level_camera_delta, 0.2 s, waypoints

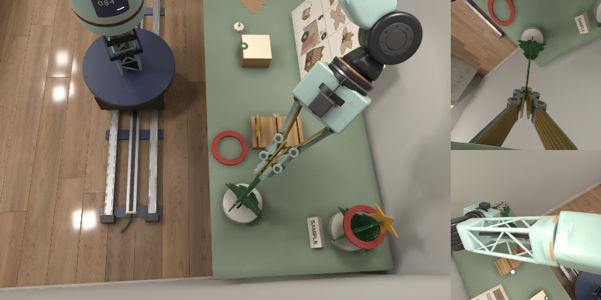R 144 690 210, -51 69 -51, 70 0 -71, 3. Base. Camera 1042, 8 94 34, 100 -8 0

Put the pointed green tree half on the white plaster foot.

R503557499500499501497 B501500500
